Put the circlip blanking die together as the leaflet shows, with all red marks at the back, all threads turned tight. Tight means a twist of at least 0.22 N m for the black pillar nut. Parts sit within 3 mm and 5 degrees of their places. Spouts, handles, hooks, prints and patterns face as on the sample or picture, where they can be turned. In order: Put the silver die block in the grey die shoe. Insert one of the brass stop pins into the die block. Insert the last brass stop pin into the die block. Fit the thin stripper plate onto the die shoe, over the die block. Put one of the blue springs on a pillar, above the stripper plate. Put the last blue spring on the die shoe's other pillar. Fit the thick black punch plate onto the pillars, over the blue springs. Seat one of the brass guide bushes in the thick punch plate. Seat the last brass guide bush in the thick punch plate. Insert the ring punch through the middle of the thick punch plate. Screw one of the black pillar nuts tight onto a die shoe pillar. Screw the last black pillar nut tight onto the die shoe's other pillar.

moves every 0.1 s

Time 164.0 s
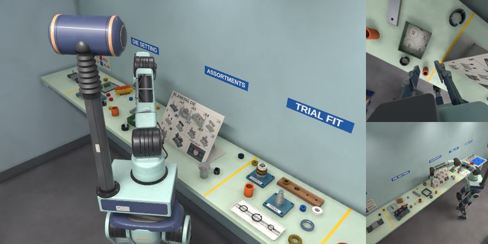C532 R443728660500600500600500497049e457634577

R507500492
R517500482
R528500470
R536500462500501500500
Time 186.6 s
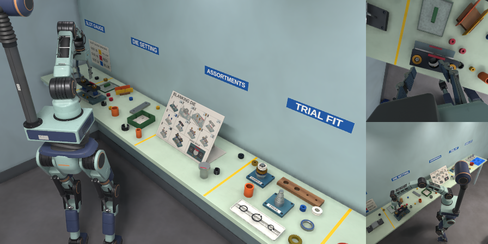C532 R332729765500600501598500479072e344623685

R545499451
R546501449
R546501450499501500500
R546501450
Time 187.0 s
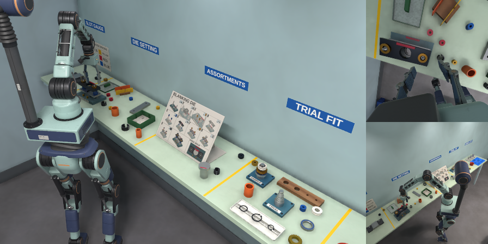C532 R349729746500600501598500478072e354608671

R547501450
R546500450
R546500450499501499500
R546500450
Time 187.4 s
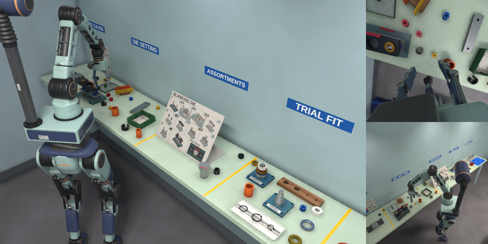C532 R369729725499600501597501477072e361599658

R547501450499501500500
R546501451499501500500
R546500451
R546500450
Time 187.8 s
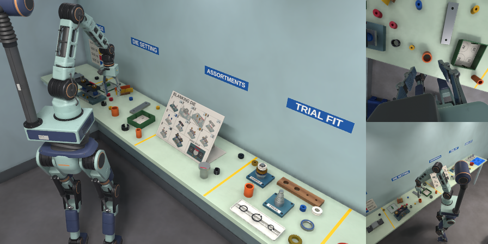C532 R391729700499600501597501476072e367594646

R547500449499501499500
R546500450
R546500450499501500500
R546500450
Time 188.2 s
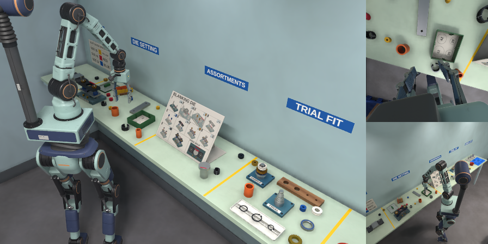C532 R411729678499600501597501474072e372592637

R547500450499501499500
R546500451499501499500
R546501451
R547501449499501499500
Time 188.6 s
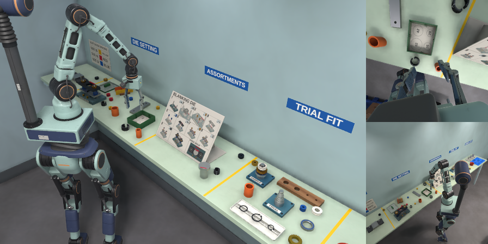C532 R431729657499600501596501473072e380592631

R546500450
R546500450499501499500
R546500449
R546500449500501499500
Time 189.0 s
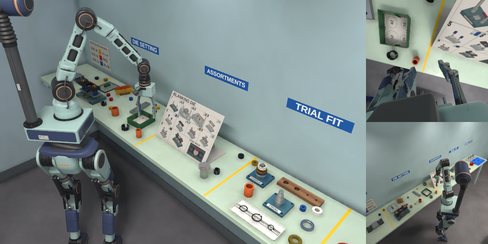C532 R450729635499600500596501472072e390596626

R546500450
R546500450499501499500
R546500451499501500500
R546500450
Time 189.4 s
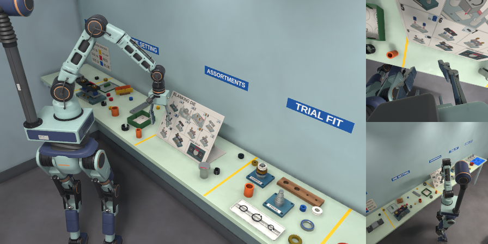C532 R468729616499600500596501471072e403603619

R546501449500501499500
R545500450
R544500451500501499500
R546500450
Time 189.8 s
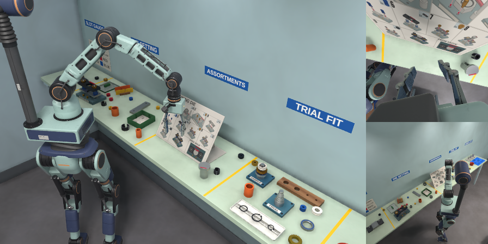C532 R490729592499600501595501470072e417614609

R546501450499501499500
R542500453499502498500
R537499459
R528499469
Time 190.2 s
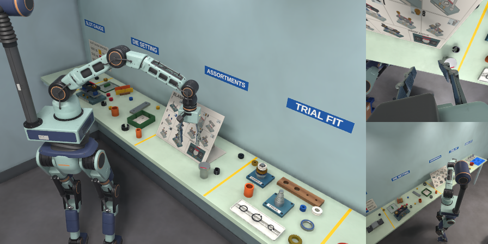C532 R507729571499600500595501468072e429632598

R519500480
R510499491
hold
R501500500
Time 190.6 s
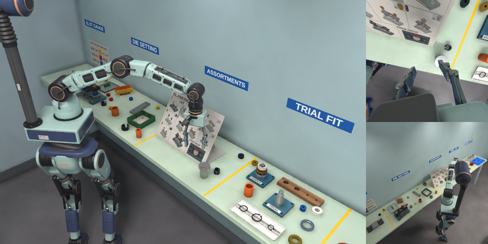C532 R512729566500600500595500468072e432640594

hold
B500499500
B496495500
B491487500
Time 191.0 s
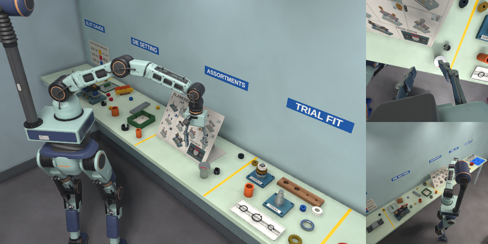C532 R513729566500600500595500468072e432639594

B486479500
B484475500
B484475500
B487481500
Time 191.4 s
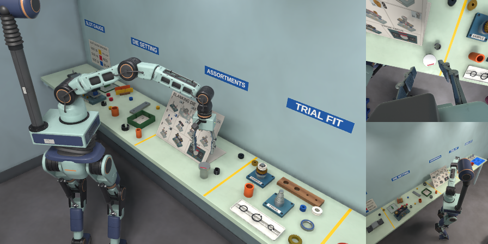C532 R523729557500600500595500468072e441639586

B493490500
hold
hold
hold
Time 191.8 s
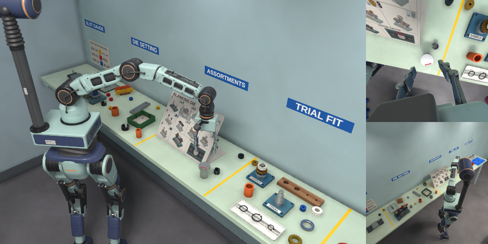C532 R525729556500600500595500468072e444640584

hold
hold
R500501500
R500509501
R500519501
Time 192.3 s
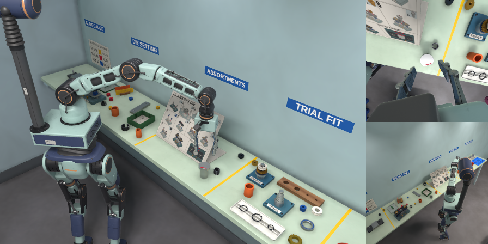C532 R524730556500600500595500468072e444640584

R500528501
R500532501
R499529501
R500520501
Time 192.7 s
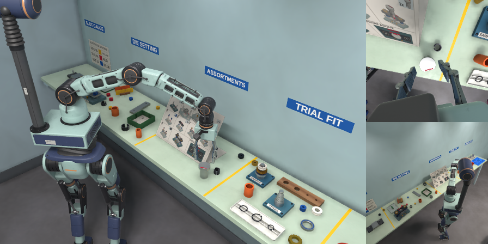C532 R524743556500600500595500468072e446645584

R500509500
R501503500
hold
R500500500
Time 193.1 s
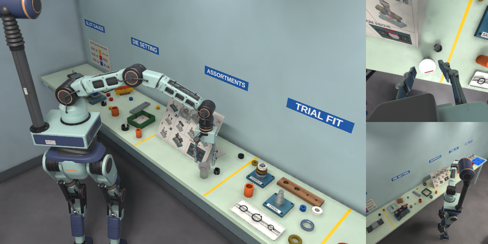C532 R524745557500600500595500468072e446646584

hold
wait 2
R499506498
R499511496
R499513497
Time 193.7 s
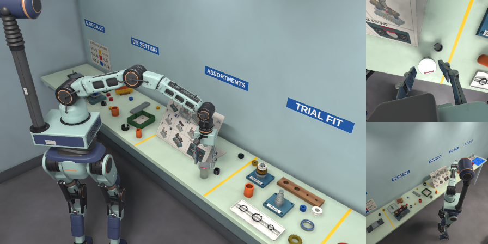C532 R524748555500600500595500468072e446647583

R500510499
R500505500
R500502500
hold
hold
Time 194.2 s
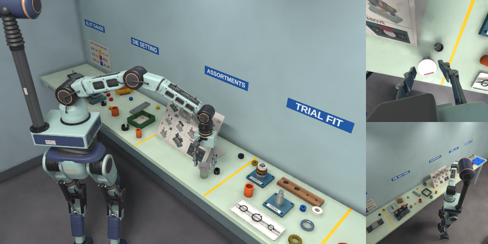C532 R524750555500600500595500468072e447649583

hold
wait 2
R500500500500500500460
R500500500500500500460
R500500500500500500460
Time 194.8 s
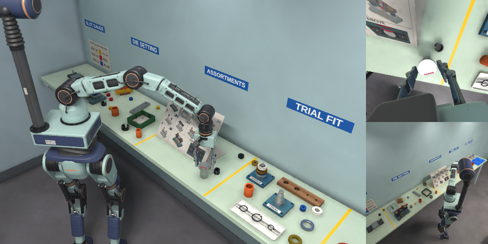C532 R524750555500600500595500468058e447649583

R500500500500500500460
R500500500500500500490
R500500500500500500490
R500495500500500500490
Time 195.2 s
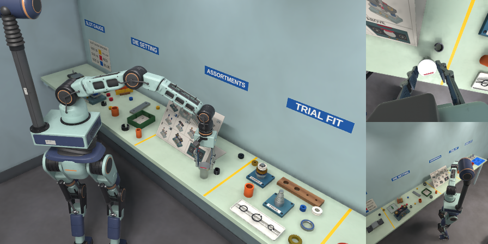C532 R524750555500600500595500468056e447648583

R500485500
R501468500
R500452500
R497442503500499500500
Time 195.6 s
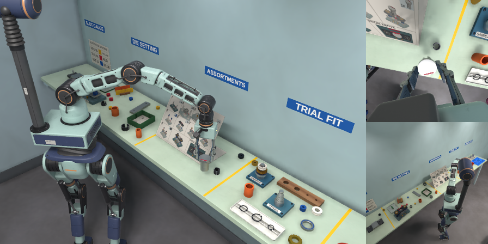C532 R524735556500600500595499468056e445643583

R491439509500496500500
R480448521500492500500
R467466536500487501500
R459484547500483501500
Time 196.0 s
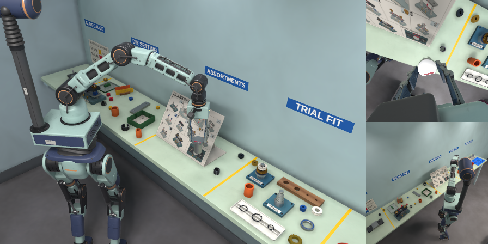C532 R516718564501600500598499479056e435623589

R456494550500481501500
R455497549500481501500
R454499549500481501500
R454499551500481501500
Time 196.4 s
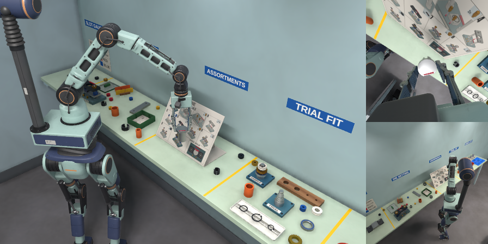C532 R497717586501600500600499508056e419606599

R455499550500481501500
R455499549500481501500
R454498549501481501500
R455498550501481501500
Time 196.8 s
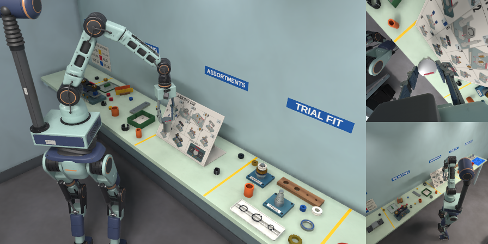C532 R477717607501600500593499536056e404596605

R455499549500482501500
R454499550500482501500
R454499550500481501500
R455499550500481501500
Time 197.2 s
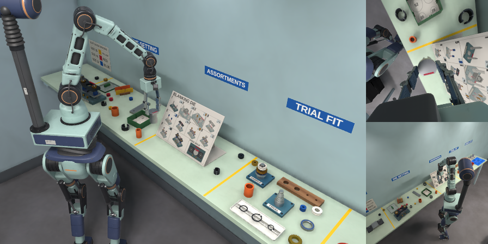C532 R455717631501600499577500563056e392591609

R455499550500482501500
R455498550501482501500
R455498549501481501500
R455499549501481501500
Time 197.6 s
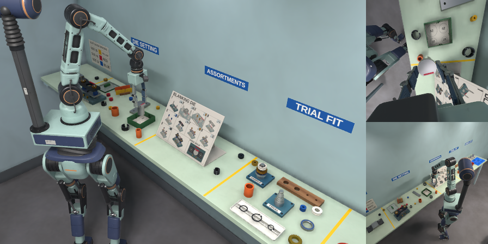C532 R435717653500600500557500582056e384589612

R454499550500481501500
R455498550500482500500
R454499551501481500500
R454499551501481501500
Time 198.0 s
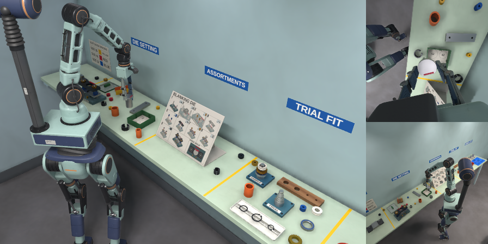C532 R416717674501600499531500595056e381589618

R454499550501482501500
R454499550501482501500
R453499550501481501500
R455498550501481501500
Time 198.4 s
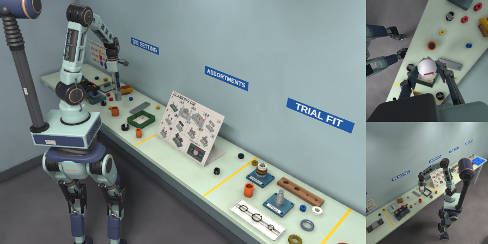C532 R399717693500600499507501600056e382591627

R455498550501481501500
R455499549501482500500
R455499548501482500500
R455498549501481501500
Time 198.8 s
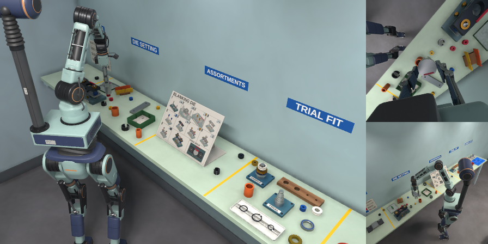C532 R377717718500600499475501597056e383598643

R455498549501481501500
R455499549501482500500
R455499548501482500500
R455498549501482501500
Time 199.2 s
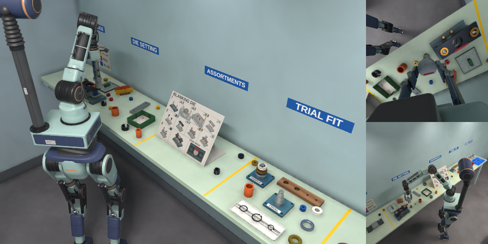C532 R357717739500600498449502586056e380609660

R455498550502481501500
R457499547502482501500
R461500542502484500500
R471503533501488500500
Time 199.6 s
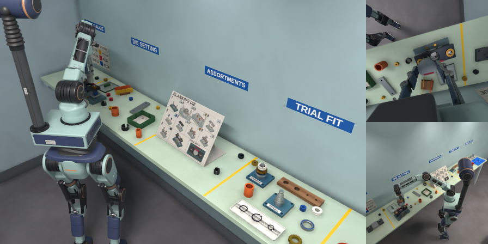C532 R339717758501600499429501570056e370626677

R483508521501493501500
R493508510501497501500
R498503504
R500500502501500500500
